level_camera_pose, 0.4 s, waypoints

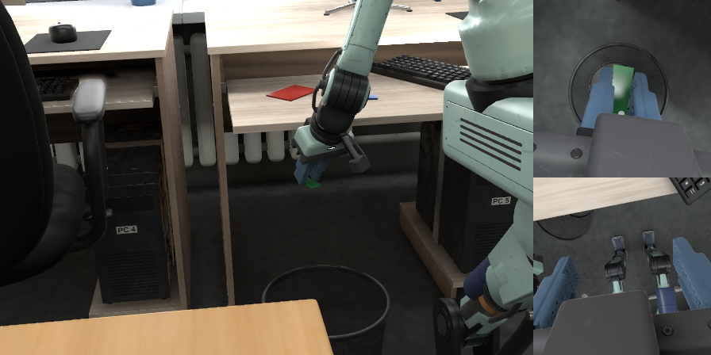R 355 173 1214, 0 100 0, 99 0 10, 94. L 61 482 1114, -26 85 47, 88 0 48, 19. Camera 1041, -1 40 92, 100 3 0
R589543554500600500599500510094 L515620529474585547588500548019

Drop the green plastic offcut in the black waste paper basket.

L521654527482586548593500536000
